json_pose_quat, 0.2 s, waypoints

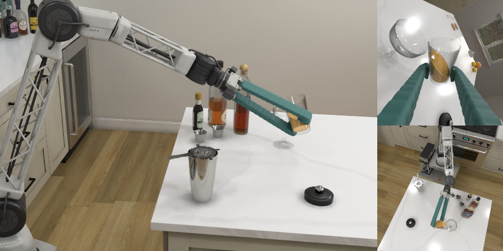R 413 -1000 1068, 7 -88 -46, -52 -43 74, 70. Camera -1350 -899 1800, 90 16 -40, 18 -98 2
{"arm": {"position": [0.413, -1.000, 1.068], "rotation": [0.490, 0.828, -0.214, 0.170], "gripper": 0.070}}

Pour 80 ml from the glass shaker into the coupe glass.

{"arm": {"position": [0.414, -1.000, 1.069], "rotation": [0.489, 0.827, -0.217, 0.171], "gripper": 0.062}}
